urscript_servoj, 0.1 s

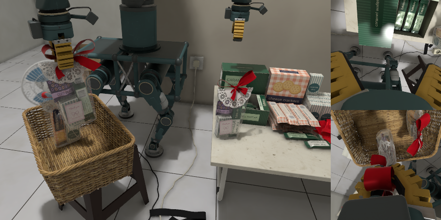R joints 97 44 0 111 25 5 14, 4 -586 336, 0 0 -100, -70 72 0, 0. L joints -38 83 -17 94 2 14 32, 457 -86 302, 0 0 -100, 0 -100 0, 87. Torso joints 28. Camera 364 -1123 555, -16 85 -51, 98 19 1
servoj([1.7002, 0.7614, 0.0076, 1.9460, 0.4293, 0.0905, 0.2519]) # right
rq_move(255) # right
servoj([-0.6623, 1.4568, -0.3003, 1.6396, 0.0426, 0.2523, 0.5540]) # left
rq_move(1) # left
set_torso([0.028])

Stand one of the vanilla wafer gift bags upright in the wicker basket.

servoj([1.7080, 0.8385, 0.0223, 1.8940, 0.4301, 0.0640, 0.2481]) # right
